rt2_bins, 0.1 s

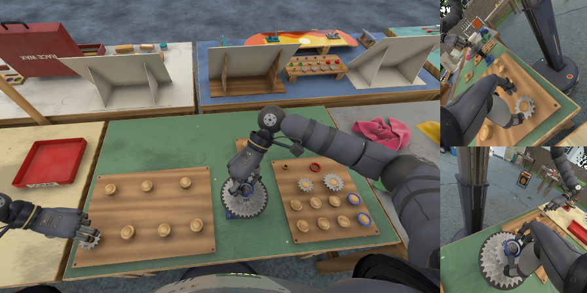R 351 -102 159, -24 -9 -97, -51 86 5, 25, tips 17 20 107, 16 74 108, 7 45 63, -10 43 56, -22 42 51. L 276 401 75, 0 -4 -100, 15 99 -4, 51, tips 15 -14 124, 24 -80 126, 7 -80 125, -9 -40 66, -21 -39 59. Base. Head -5 55. Camera 122 -6 720, 57 -5 -82, -8 -100 0

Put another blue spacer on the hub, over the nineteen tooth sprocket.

0 128 128 128 128 128 128 230 128 128 128 128 128 128 128 128 128 128 128 128 128 128 128 128 128 127 128 128 128 120 128 128 128 128 128 128 128 128 128 128 128 128 128 128 128 128 128 128 128 128
